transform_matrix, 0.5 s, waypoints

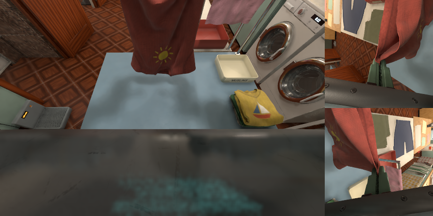R 588 -110 1238, 70 7 -71, 71 7 70, 3. L 586 112 1227, 68 -7 -73, -73 1 -68, 3. Base. Head 0 63. Camera 165 0 1318, 45 0 -89, 0 -100 0
right matrix: -0.095 0.711 0.696 0.588 0.995 0.065 0.069 -0.110 0.004 0.700 -0.714 1.238; gripper: 0.003
left matrix: -0.059 -0.734 0.677 0.586 -0.997 0.012 -0.074 0.112 0.046 -0.679 -0.733 1.227; gripper: 0.003
base: 0.000 0.000 0.000
head: -0.001 1.101

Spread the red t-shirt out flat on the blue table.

right matrix: -0.003 0.712 0.702 0.596 1.000 0.000 0.005 -0.110 0.004 0.702 -0.712 1.237; gripper: 0.000
left matrix: -0.010 -0.702 0.712 0.594 -1.000 0.008 -0.006 0.112 -0.001 -0.712 -0.702 1.237; gripper: 0.005
